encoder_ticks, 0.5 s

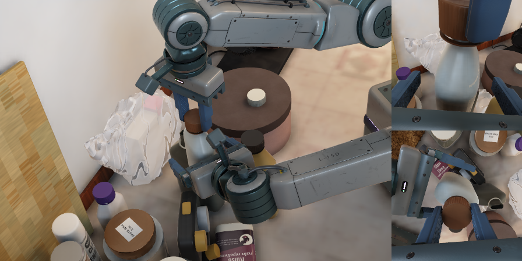R joints 38 -15 76 -14 -111 149, 674 -106 450, 4 -1 -100, 57 -82 4, 38. L joints 31 -14 50 -123 69 -93, 678 -111 352, 17 -91 -38, -99 -17 -4, 101. Torso joints 335. Camera 783 556 1110, -11 -69 -72, -94 30 -15
2475,1873,2912,1884,781,3738,38,2403,1886,2612,650,2828,988,101,335

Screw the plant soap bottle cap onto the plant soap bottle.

2466,1946,2947,1945,769,3713,28,2356,1935,2745,668,2903,1046,110,335
